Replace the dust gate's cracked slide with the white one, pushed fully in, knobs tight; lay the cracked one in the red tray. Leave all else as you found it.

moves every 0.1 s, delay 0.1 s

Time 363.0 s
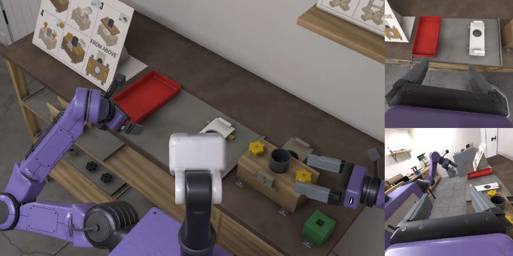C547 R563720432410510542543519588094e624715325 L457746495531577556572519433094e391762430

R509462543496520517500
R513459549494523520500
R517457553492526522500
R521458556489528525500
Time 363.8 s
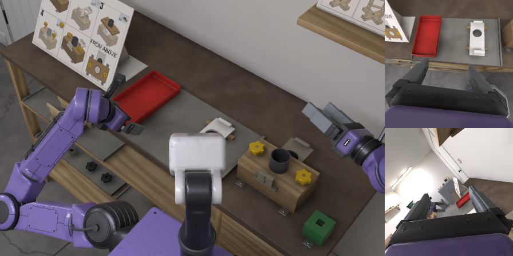C547 R573697462443489581563558552094e622708335 L457746495531577556572519433094e391762430

R526500546472531530500e491486526
R520512539467529530500e490486527
R512525529463527530500e489487528
R506535517460525531500e490490527
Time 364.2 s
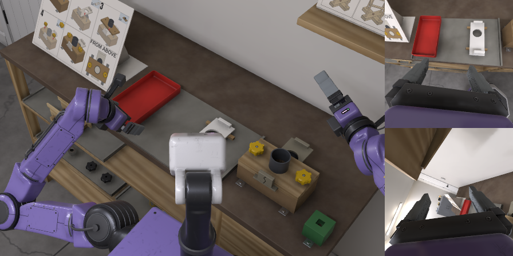C547 R581697477473502596550585512094e619704342 L457746495531577556572519433094e391762430

R511539502459526533500e492493520
R524535487461530537500e495495509
R537531473463534540500e499498500
R541530463464537540500e500499497
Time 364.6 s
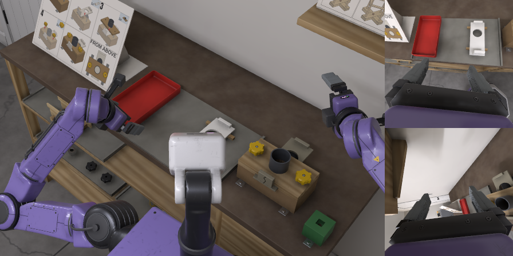C547 R585708478493537593514592464094e617702349 L457746495531577556572519433094e391762430

R535536462464536536500e499499502
R521548468461532529500e493496516
R504559478458526520500e487493533
R492563483456521514500e481492545
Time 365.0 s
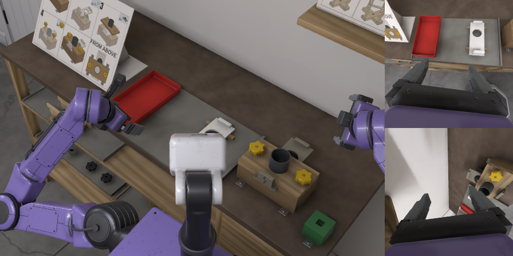C547 R596719467504569572464569437094e617701349 L457745494531577556572519433094e391762430

R483560485457517510500e477493549
R478552483460514508500e476495547
R476543482464512507500e476498543
R475533483469511506500e478500537
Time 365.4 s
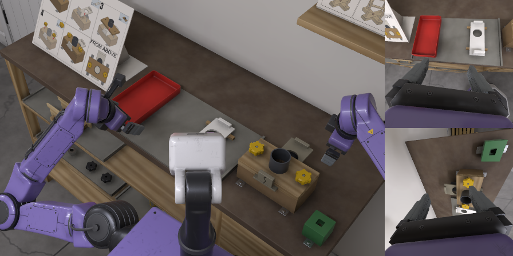C547 R591737463505594535445531422094e611699362 L457746495531577556572519433094e391762430

R477526484474509505500
R480518487479507504500
R484513489484505503500
R488508492489504502500
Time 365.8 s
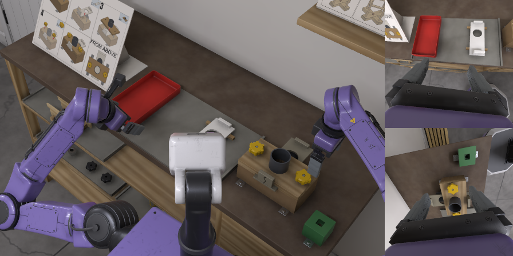C547 R584745458501600507437507423094e605699372 L457746495531577556572519433094e391762430

hold
R496502498
hold
hold
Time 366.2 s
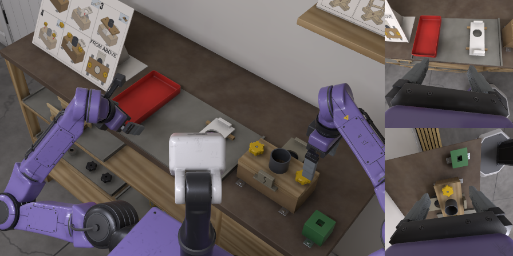C547 R582747457500600500435500424094e602699376 L457746495531577556572519433094e391762430

hold
R500502501500500500460 L505500500500503503460
R499503503 L512500500501507506500
R497505505 L525500500501514512500
R496507507 L537500501502521517500
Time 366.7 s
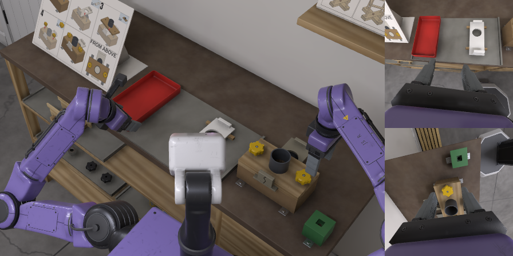C547 R581747457500600500435500424054e602699376 L458746495531577555570521432054e391761431

R495509508 L552500501502529523500
R495510509 L563500501502537528500
R494511509 L571500501502542530500
R494511510 L575500500501546531500
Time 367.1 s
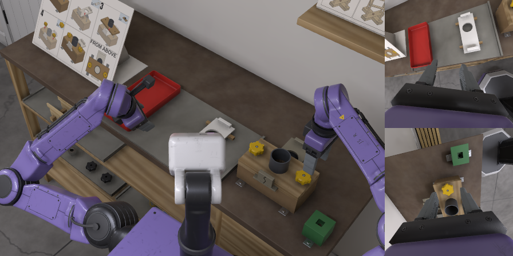C547 R580750459500600500435500424054e601701379 L474745495527584548538536415054e396744447

R494511510 L576500500500548529500
R494509509 L577500500499550528500
R495508508 L577500500498551526500
R496507506 L577499500497552524500
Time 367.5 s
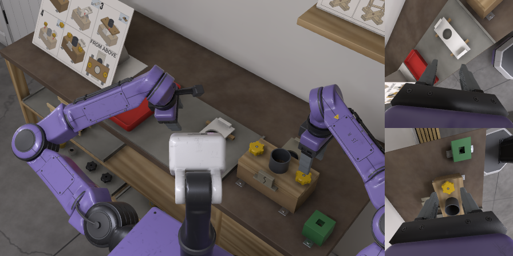C547 R578753462500600500435500424054e600702381 L494746496521591537488540409054e407730460

R497506505 L577500499496553522500
R498505504 L577502498495555521500e581465523
L576506496494558519500e583473517
L575511492492562518500e584480511
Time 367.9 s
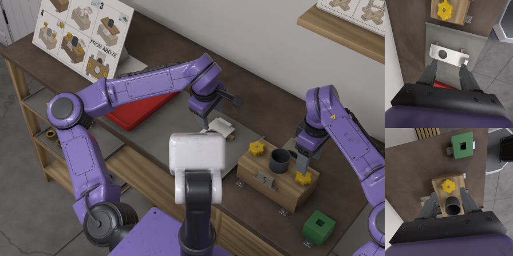C547 R577755464500600500435500424054e599704383 L517746496513596523434526430054e430715470

L569517488490563516500e579488506
L560521485490560513500
L546522485491551509500
L533520487492539506500
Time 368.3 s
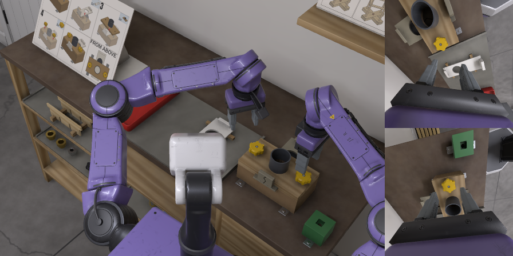C547 R577755464500600500435500424054e599704383 L539750493504600508402505483054e455710473

L519513492495525503500
L509507496497513501500
hold
hold
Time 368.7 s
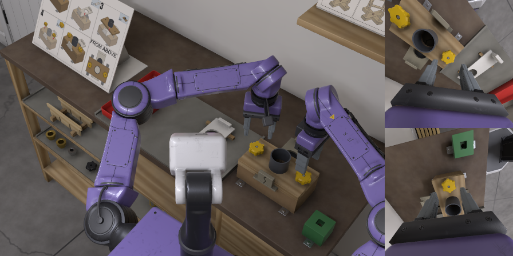C547 R577755464500600500435500424054e599704383 L547755490500600501402500518054e465710473

hold
hold
hold
R500511500500500501500 L500511499
R500522500 L500523499
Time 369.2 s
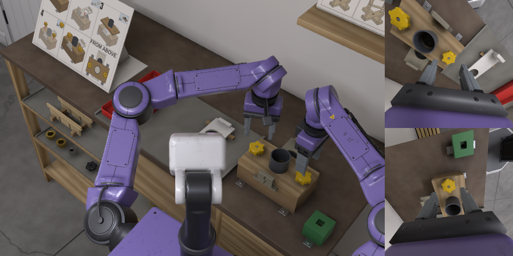C547 R577756464500600500435500424054e599704383 L547755490500600500402500519054e465711473

R500535500 L501535499
R500540501 L501541500
R500539500 L501539500
R500533500 L500534500
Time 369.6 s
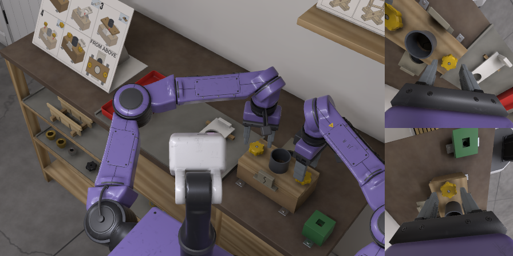C547 R577765465499600500435500424054e601707384 L547765490500600500402500519054e465714475

R500523499 L500522500
hold
R500505500
hold
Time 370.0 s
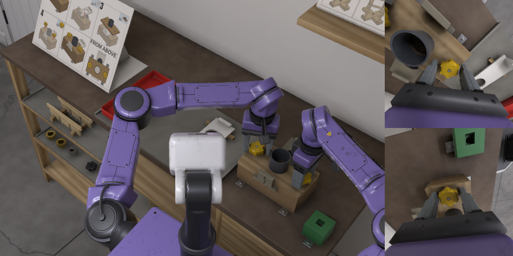C547 R577772464499600500435499424054e603711385 L547772490500600500402500519054e465718476

hold
R500500500500500500460 L500500500500500500460
R500500500500500500460 L500500500500500500460
R500500500500500500460 L500500500500500500460
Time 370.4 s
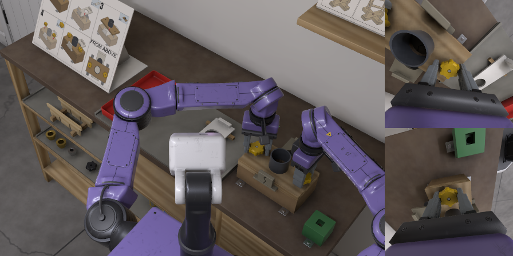C547 R577772464499600500435500424040e603711385 L547772490500600500402500519040e464718476

L501500499500500500490
R500500500500487500500 L501500499500488500490
R500500500500466500500 L501500499500467500490
R500500500500445500500 L501500499500445500500
R500500500500431500500 L501500499500431500500
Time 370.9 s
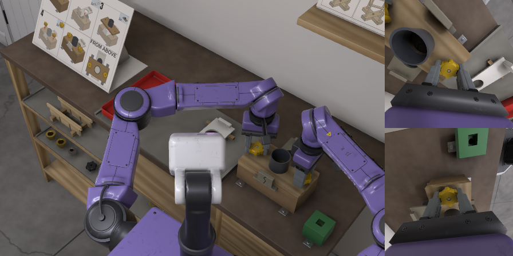C547 R577772464499600500443500418040e603711385 L547772490500600500400500509040e464718476

R500500500500426500500 L501500499500425500500
R500500500500424500500 L501500499500423500500e500510503
R500500500500423500500 L501500499500423500500
R500500500500423500500 L501500499500422500500
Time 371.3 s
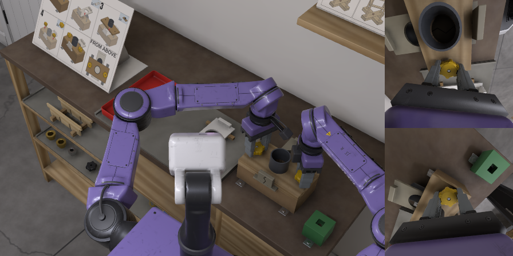C547 R577772464500600500513500401040e603711385 L547772490500600500420500440040e464720477

R500500500500423500500 L501500499500422500500
R500500500500423500500 L501500499500422500500
R500500500500423500500 L501500499500422500500
R500500500500422500500 L501500499500422500500
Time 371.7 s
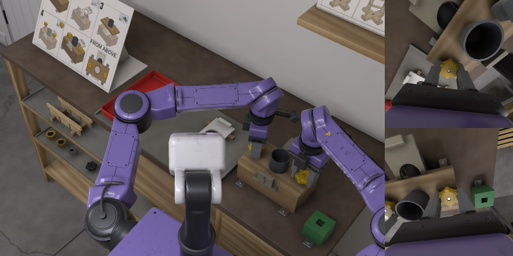C547 R577772464500600499581500441040e602711385 L547772490500600500488500401040e464722478

R500500500500422500500 L501500499500422500500e500510502
R500500500500422500500 L501500499500423500500
R500500500500423500500 L501500499500423500500
R500500500500423500500 L501500499500422500500
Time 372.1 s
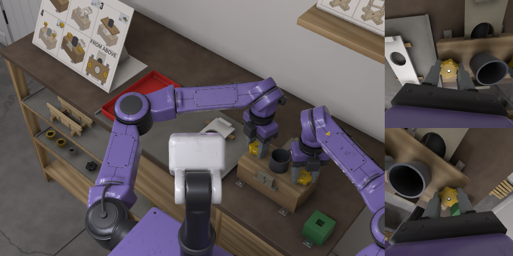C547 R577772464500600500598500518040e602711385 L547772490500600500564500423040e464725478

R500500500500423500500 L501500499500422500500e501512502
R500500500500423500500 L501500499500422500500
R500500500500423500500 L501500499500422500500
R500500500500423500500 L501500499500422500500
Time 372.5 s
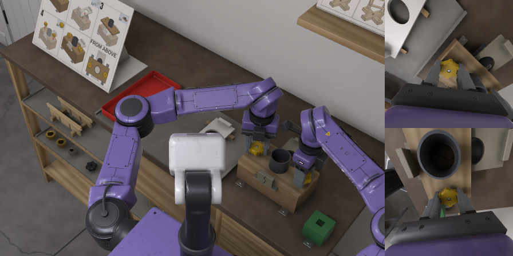C547 R577772464500600500555500584040e602711385 L547772490500600500600500494040e465728479

R500499500500423500500 L501500499500422500500
R499499500500423500500 L501500499500422500500e504516502
R499499500500435500500 L501500499500434500500
R499500500500456500500 L501500499500456500500
